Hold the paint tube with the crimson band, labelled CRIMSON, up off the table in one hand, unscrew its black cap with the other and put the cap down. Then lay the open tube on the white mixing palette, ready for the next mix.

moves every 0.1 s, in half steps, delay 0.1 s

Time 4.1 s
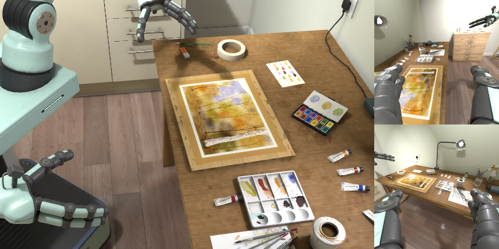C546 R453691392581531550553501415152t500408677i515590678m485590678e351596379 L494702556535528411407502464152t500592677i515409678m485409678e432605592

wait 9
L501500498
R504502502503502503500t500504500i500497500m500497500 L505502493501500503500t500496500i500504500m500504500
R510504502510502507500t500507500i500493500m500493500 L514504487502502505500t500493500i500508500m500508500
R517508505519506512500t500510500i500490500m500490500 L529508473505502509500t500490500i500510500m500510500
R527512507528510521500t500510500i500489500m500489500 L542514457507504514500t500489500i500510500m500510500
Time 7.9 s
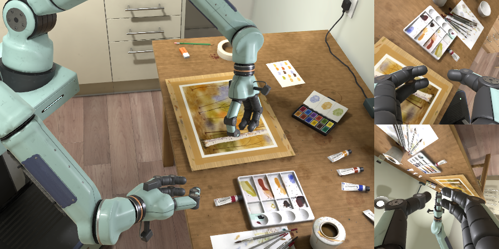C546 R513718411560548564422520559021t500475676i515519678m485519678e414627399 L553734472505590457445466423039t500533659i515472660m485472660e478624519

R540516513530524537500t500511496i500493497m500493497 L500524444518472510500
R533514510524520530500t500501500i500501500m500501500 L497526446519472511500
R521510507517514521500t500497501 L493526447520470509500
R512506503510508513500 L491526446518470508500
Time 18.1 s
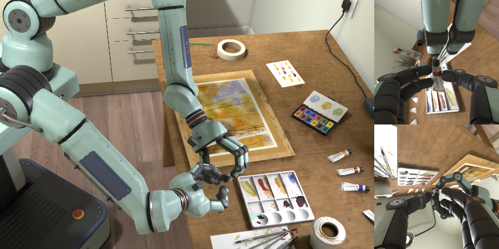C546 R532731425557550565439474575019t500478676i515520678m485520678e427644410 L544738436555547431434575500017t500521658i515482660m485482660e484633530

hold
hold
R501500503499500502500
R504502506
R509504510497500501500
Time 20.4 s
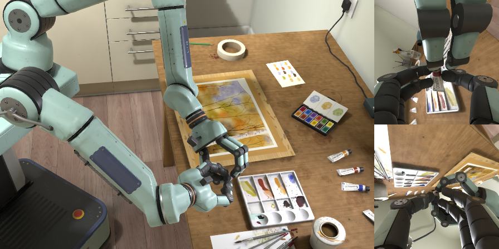C546 R536734430556552564439474575010t500484678i515520678m485513679e429648414 L544738436555547431434575499017t500521658i515482660m485482660e484633530

Rt500510496m500487495
Rt500511495m500485493
Rt500511494
hold
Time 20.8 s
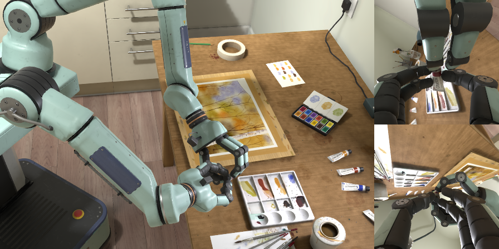C546 R536734430556552564439474575008t500486677i515520678m485513679e429648414 L544738436554547431434575499017t500521658i515482660m485482660e484633530

hold
Lt500498499i500502500
Lt500499500i500501500m500501500
Lt500501500i500499500m500499500
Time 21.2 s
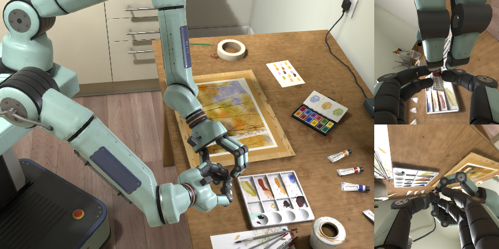C546 R536734430556552564439474575008t500486676i515520678m485513678e429648414 L544738436554547431434575500017t500521658i515482660m485482660e484633530

hold
Lt500501500i500499500m500499500
Lt500501500i500499500m500498500
Lt500503500i500497500m500496500
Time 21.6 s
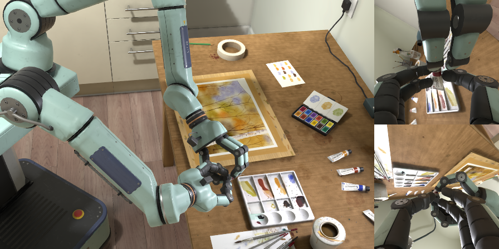C546 R536734430556552564439474575008t500486676i515520678m485513678e429648414 L544738436555547431434575499019t500523659i515481660m485481660e484633530

Lt500506500i500494500m500494500
Lt500505500
Lt500503500
Lt500499500i500498500
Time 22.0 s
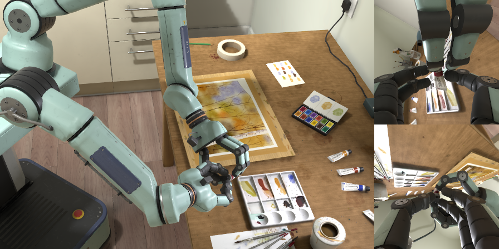C546 R536734430556552564439474575008t500486676i515520678m485513678e429648414 L544738436555547431434575499030t500528659i515475660m485475660e484633530

Lt500499500
R500500500496498498500
R501500498488490486500 L502502501496504498500
R501500498477478473500 L504504500491508500500
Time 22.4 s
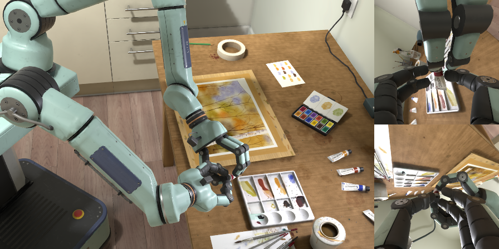C546 R536734430556552564436479574008t500486676i515520678m485513678e429648414 L544738436554546430435576500030t500527659i515475660m485475660e484634531

R504500495464466458500 L508508501486514503500
R506500496453456447500 L510510502484518502500
R504500495448454443500 L511510505484516502500
R503498497448452443500e498502490 L508506501487512501500
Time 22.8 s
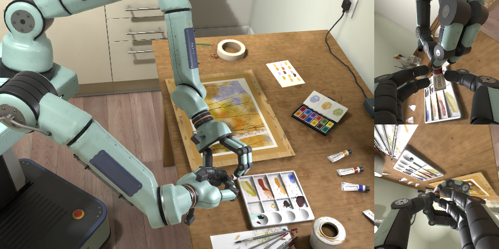C546 R537734429556552564418525551008t500486676i515520678m485513678e428649410 L546740436546540420433575499030t500527659i515475660m485475660e488644542

R503496497448452443500 L506504502491508500500
R505496498451452442500 L502502501
R505496498451454442500
R503496499449454441500
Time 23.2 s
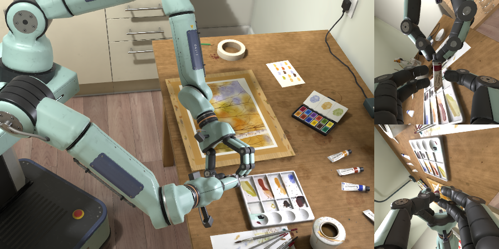C546 R538733429556552564429570505008t500486676i515520678m485513679e428649407 L547740436543536417433574498030t500527659i515474660m485475660e489649546

R502494501448454443500
R502494501456458451500
R502494501466466462500
R501498498480480476500
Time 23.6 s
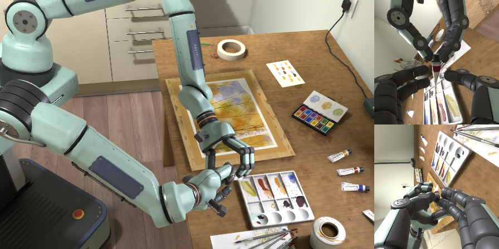C546 R539732429556552564462585463008t500486676i515520678m485513678e427650404 L547740436543536417433574498030t500527659i515474660m485475660e489649546

hold
hold
hold
hold
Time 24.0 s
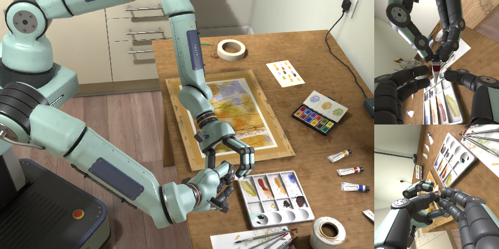C546 R539732429556552564467585459008t500486676i515520678m485513678e426650404 L547740436543536417433574498030t500527659i515475660m485475660e489649546

L500498500503496499500t500499500i500501500m500501500
L501496503506494501500t500495500i500505500m500505500
hold
Lt500496500i500505500m500505500
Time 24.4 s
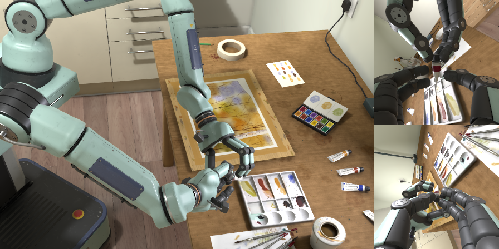C546 R539732429556552564467585459008t500486676i515520678m485513678e426650404 L547740436545539419433574498023t500524659i515478660m485478660e489646544

Lt500497500i500505500m500505500
Lt500497500i500505500m500505500
Lt500497500i500505500m500505500
Lt500497500i500505500m500505500
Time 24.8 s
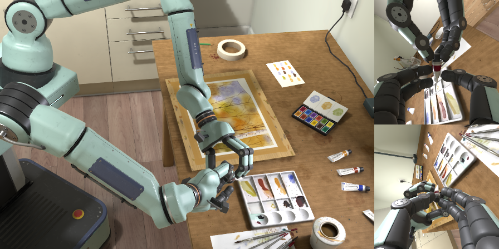C546 R539732429556552564467585459008t500486676i515520678m485513678e426650404 L547740436545539419433574499014t500520659i515483660m485483660e489646544

Lt500496500i500505500m500505500
Rt500499501m500491497 Lt500496500i500500499m500505500
Rm500487494 Lt500501500i500499500m500505500
Rm500485493 Lt500499499i500502499m500501499
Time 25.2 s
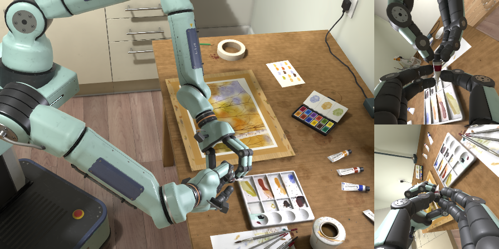C546 R539732429556552564467585459010t500483678i515520678m485512678e426650404 L547740436545539419433574499009t500518659i515484660m485488661e489646544

Rt500503500m500485493 Lt500497497i500505498m500502498
Rt500507498m500486493 Lt500494497i500507498m500502498
Rt500512496m500486494 Lt500494497m500504498
Lt500494497
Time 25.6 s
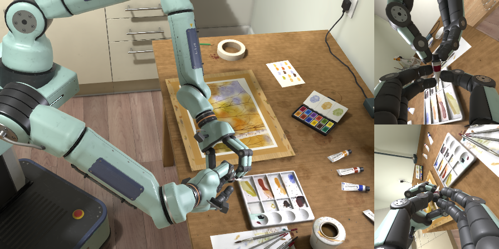C546 R539732429556552564467585459010t500482678i515520678m485510677e426650404 L547740436545539419433574498007t500517658i515485660m485489659e489646544

Li500507497
Rt500505497m500497499
Rt500508496m500495498
Rt500510494m500492497
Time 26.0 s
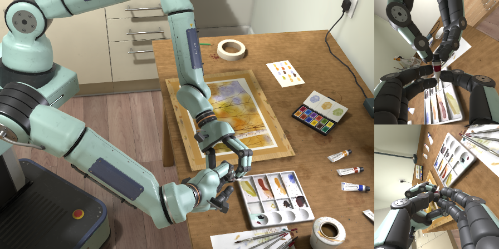C546 R539732429556552564467585459010t500484677i515520678m485512678e426650404 L547740436545539419433574498007t500517658i515486660m485490659e489646544

Rt500511494m500488495
Rt500511495m500486495
Rt500512496m500485494
R500500500498500499500
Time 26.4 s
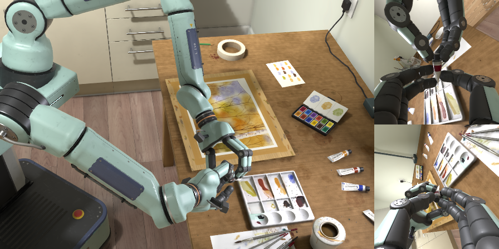C546 R539732429556552564467585459008t500486676i515520678m485513678e426650404 L547740436545539419433574499007t500517658i515486660m485490659e489646544

R500498500492494492500
R500498500485488485500
R500498500477482477500
R499498502471476470500
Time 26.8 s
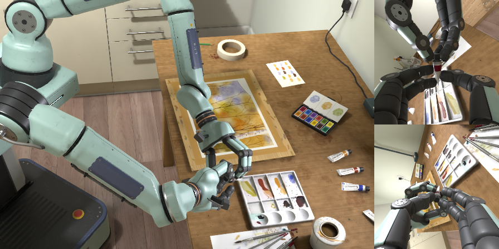C546 R539732429557553563479583449008t500486676i515520678m485513678e426649403 L547740436545539419433574499007t500517658i515486660m485490659e489646544

R498498504467474466500e497490501
R499496502467474466500
R500496504467472466500
R499496502467472466500
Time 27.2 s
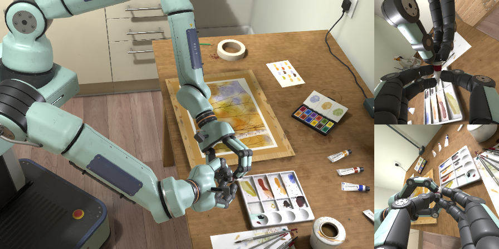C546 R539731430557554561511570429008t500486676i515520678m485513678e425647403 L547740436545539419433574498007t500518659i515486660m485490659e488646544

R499498502467472466500
R498498504469474467500
R498498504474478474500
R497500501482484481500
